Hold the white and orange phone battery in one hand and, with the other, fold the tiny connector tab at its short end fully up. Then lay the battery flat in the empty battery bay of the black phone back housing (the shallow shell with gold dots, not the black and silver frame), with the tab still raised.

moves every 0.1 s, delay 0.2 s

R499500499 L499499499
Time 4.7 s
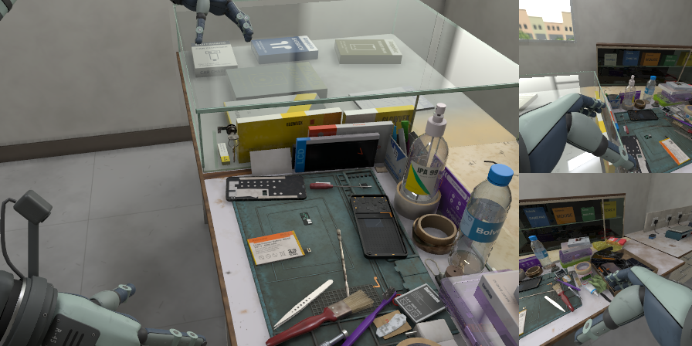C538 R476603322541565564579511439081t513490603i518589604m503590605r489590602e418517334 L485585468526564428406501467080t513510603i518411604m503411605r489410602e380555512

hold
Ri501500500r500491501
R499499500m501500500r500464495
Ri502500500m502500500r502446473
Rr502456456
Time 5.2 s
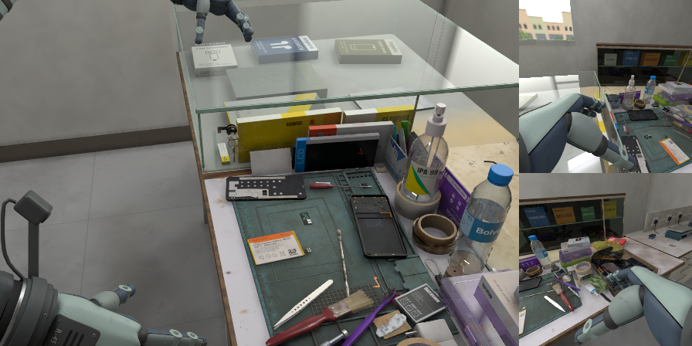C538 R476603322541565564579511439081t513490603i518589604m503590605r489585603e418517334 L485585467526564428406501467080t513510603i518411604m503411605r489410602e380555512

Rr502479460
hold
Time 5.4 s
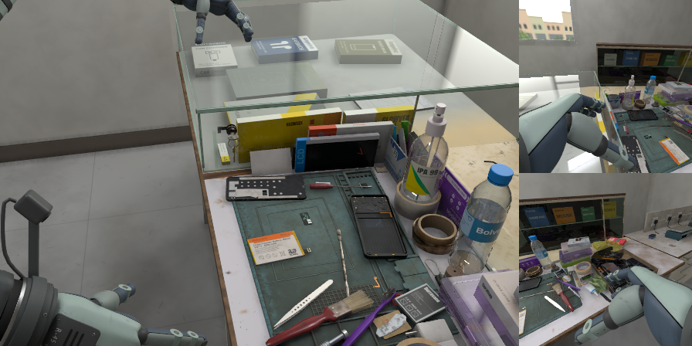C538 R476603322541565564579511439081t513490603i519589604m505590605r490544589e418516334 L485585467526564428406501467080t513510603i518411604m503411605r489410602e380555512

hold
Rr500500497
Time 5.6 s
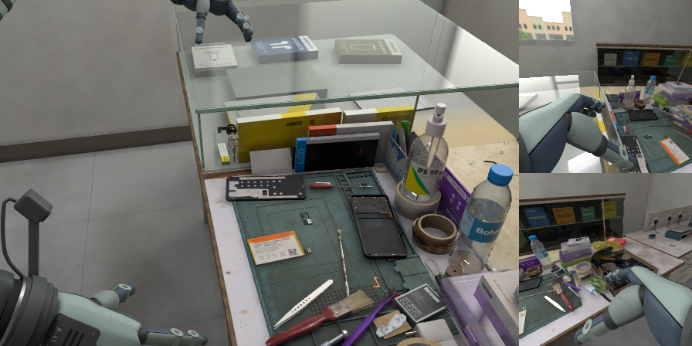C538 R476603322541565564579511439081t513490603i520589604m505590605r491534560e418516334 L485585467526564428406501467080t513510603i518411604m503411605r489410602e380555512

Lt506497501i500497499m500499500
Lt531478501i501492497m500492499r500497499
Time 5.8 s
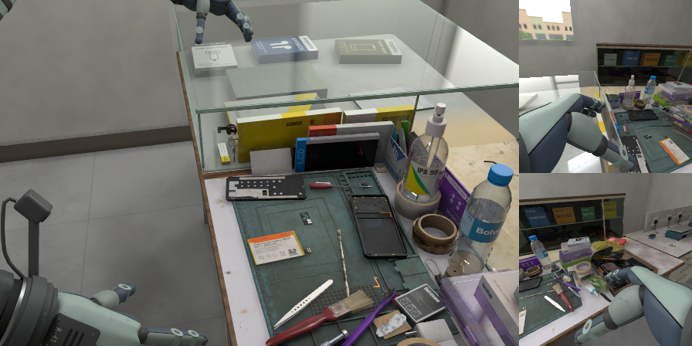C538 R476603322541565564579511439081t513489603i520589604m505590605r491534556e418516334 L485585467526564428406501467080t513510603i518411604m503411605r489410602e380555512

Lt549452489i503479488m500481496r499489496
Lt543430472i504473481m500470487r497477487
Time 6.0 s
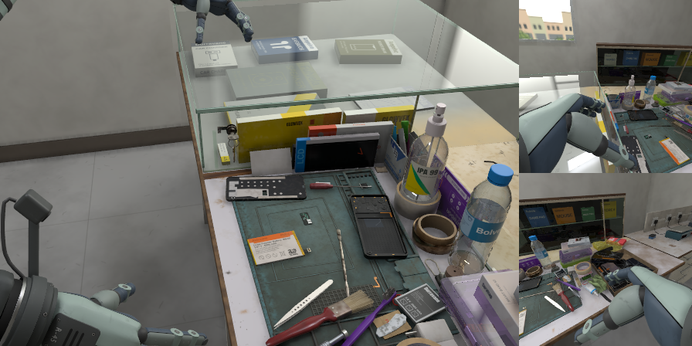C538 R476603322541565564579511439081t513489603i520589604m505590605r491534556e418516334 L485585467526564428406501467080t531501605i518407602m503406605r489408602e380555512

Lt511424460i504477481m500471483r496474483
Lt490445468i502486486m500484489
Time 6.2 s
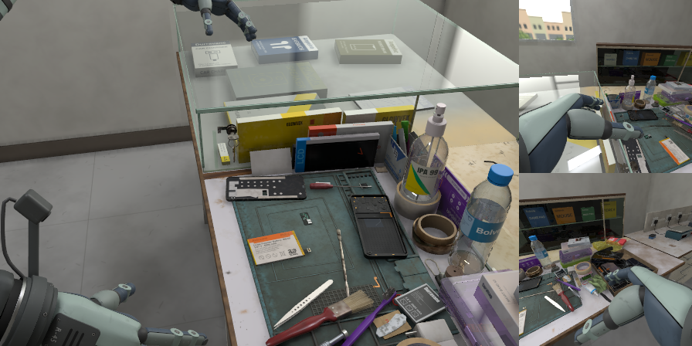C538 R476603322541565564579511439081t513489603i520589604m505590605r491534556e418516334 L485585467526564428406501467065t560470596i520393594m503392601r488399598e380555512

Lt483469481i501497497m500492493r499492493
Lt492491494i499501501r499497497
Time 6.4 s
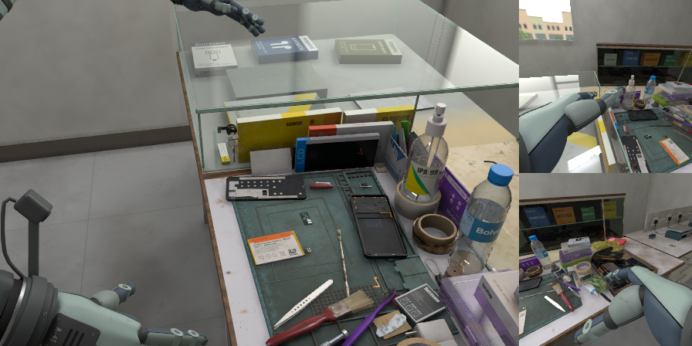C538 R476603322541565564579511439081t513489603i520589604m505590605r491534556e418516334 L485585467526564428406501467033t561426570i522383585m503376590r486383586e380555512

Lt495504504i494521516m500516510r500508507
Lt492518510i492549523m500561514r502541517
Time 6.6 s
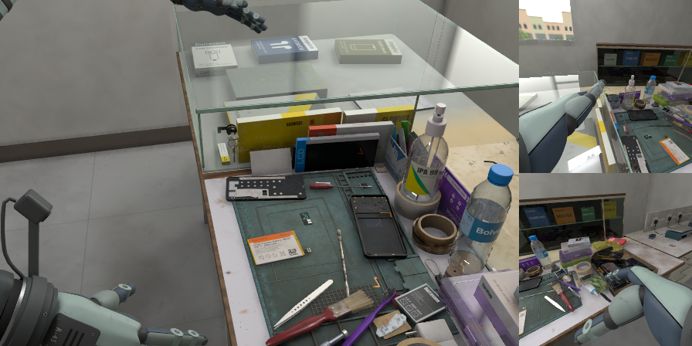C538 R476603322541565564579511439081t513489603i520589604m505590605r491534556e418516334 L485585467526564428406501467024t552415563i522382585m503374589r486381584e380555512

Lt483530510i494567517m501585486r505576500
Lt474537501i497554506m502569463r506574468
